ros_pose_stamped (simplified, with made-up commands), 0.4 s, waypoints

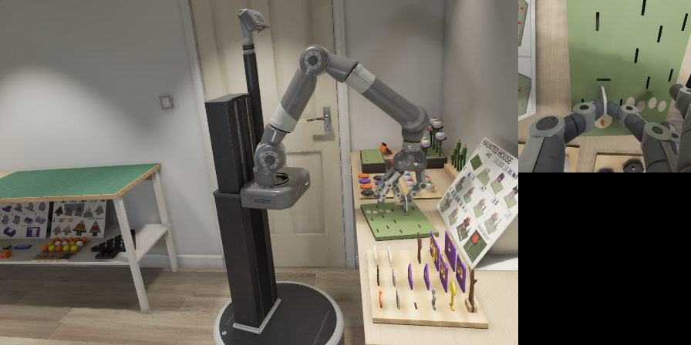R 549 66 80, -9 -4 -99, -92 -38 10, 0, tips 0 -12 175, 30 95 176, 0 10 177, -30 95 176. Base. Camera 685 -1289 649, -45 84 -31, 89 43 -12
pose: {position: {x: 0.5487, y: 0.0656, z: 0.0798}, orientation: {x: 0.830, y: -0.555, z: -0.026, w: 0.043}}
gripper: {position: 0.0000}
thumb: {thumb_x: 0.0000, thumb_y: -0.0117, thumb_z: 0.1749}
index: {index_x: 0.0303, index_y: 0.0949, index_z: 0.1757}
middle: {middle_x: 0.0000, middle_y: 0.0097, middle_z: 0.1774}
ring: {ring_x: -0.0303, ring_y: 0.0949, ring_z: 0.1765}
base: {forward: 0.0000, left: 0.0000, turn_left: 0.000}

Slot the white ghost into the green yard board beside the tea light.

pose: {position: {x: 0.5488, y: 0.0658, z: 0.0692}, orientation: {x: 0.830, y: -0.555, z: -0.026, w: 0.043}}
thumb: {thumb_x: 0.0000, thumb_y: -0.0003, thumb_z: 0.1694}
index: {index_x: 0.0303, index_y: 0.0952, index_z: 0.1764}
middle: {middle_x: 0.0000, middle_y: -0.0099, middle_z: 0.1676}
ring: {ring_x: -0.0303, ring_y: 0.0948, ring_z: 0.1765}
